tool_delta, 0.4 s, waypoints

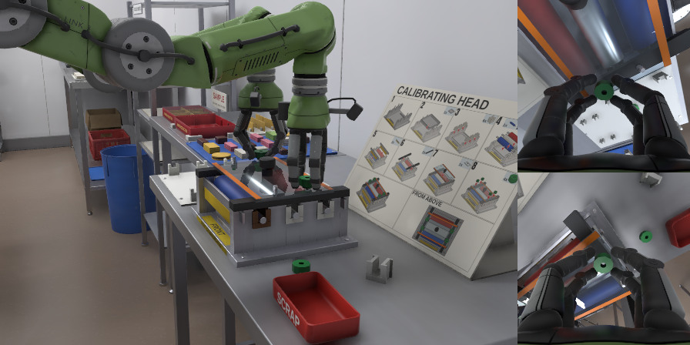R 86 263 899, 0 100 0, -24 0 -97, 21, tips 19 -18 146, 18 18 146, -18 18 146, -18 -18 146. L 5 263 1105, 0 100 -1, -98 0 18, 20, tips 19 18 147, 18 -18 147, -18 -18 146, -18 18 147. Base. Camera 381, 0 27 96, 100 0 0

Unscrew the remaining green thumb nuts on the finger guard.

R500500500500500605501t500500500i500500500m500500500r500500500 L500501500499500606501t499500500i500499500m500499500r500500500 B500500500
